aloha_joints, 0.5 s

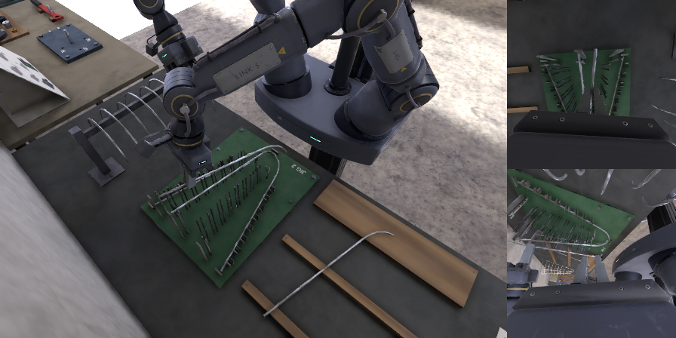R joints 21 8 6 113 19 65 43, 367 -204 226, 0 62 -78, -92 -30 -24, 12. L joints -35 53 -9 71 -18 57 29, 563 -45 165, 20 -2 -98, -16 -99 -2, 4. Torso joints 575. Base. Camera 720 299 684, -43 -40 -81, -66 75 -1
[-0.615, 0.932, -0.151, 1.236, -0.323, 0.989, 0.504, 0.04, 0.361, 0.141, 0.097, 1.965, 0.328, 1.141, 0.757, 0.11, 0.575, 0.000, 0.000, 0.000]

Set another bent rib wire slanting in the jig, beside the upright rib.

[-0.678, 1.085, -0.149, 1.115, -0.318, 0.976, 0.588, 0.00, 0.361, 0.141, 0.097, 1.966, 0.329, 1.140, 0.757, 0.11, 0.575, 0.000, 0.000, 0.000]
